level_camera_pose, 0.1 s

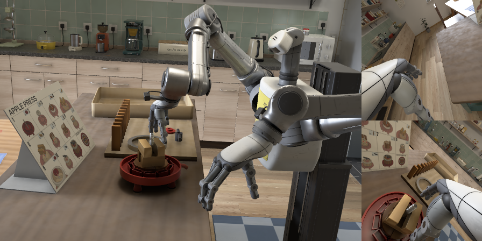R -50 454 1246, 1 100 0, -33 0 94, 93, tips 10 -2 134, 25 106 136, 6 107 136, -11 43 71. L 130 415 770, 0 100 0, 92 0 38, 104, tips 9 10 133, 25 -112 135, 6 -113 135, -11 -113 131. Camera 625, 2 31 95, 100 -6 0
R487614561501600500467500594093t500500500i500500500m500500500r500500500 L532604443500600500592500538104t500500500i500500500m500500500r500500500

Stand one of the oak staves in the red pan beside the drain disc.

R486609567501600500468500595076t502510500i500491499m500490499 L533604442500600500592500538104
